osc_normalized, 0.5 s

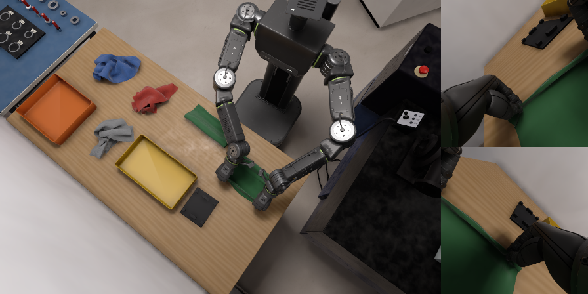R 675 72 844, 2 0 -100, 100 -9 2, 0, tips 13 32 105, 18 42 105, 4 37 105, -11 38 102, -23 40 92. L 692 248 844, 2 0 -100, -100 9 -2, 0, tips 13 -33 104, 18 -43 106, 3 -38 105, -11 -39 102, -23 -40 92. Base. Camera 874 176 2095, -24 -16 -96, -55 84 0

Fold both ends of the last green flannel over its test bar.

[-0.185, 0.013, 0.220, -0.003, -0.015, -0.001, 1.00, 0.000, 0.000, 0.000, 0.000, 0.000, 0.000, 0.000, 0.000, 0.000, 0.000, 0.000, 0.000, 0.000, 0.000, 0.000, -0.185, 0.014, 0.216, 0.000, -0.004, 0.002, 1.00, 0.000, 0.000, 0.000, 0.000, 0.000, 0.000, 0.000, 0.000, 0.000, 0.000, 0.000, 0.000, 0.000, 0.000, 0.000, 0.000, 0.000, 0.000]
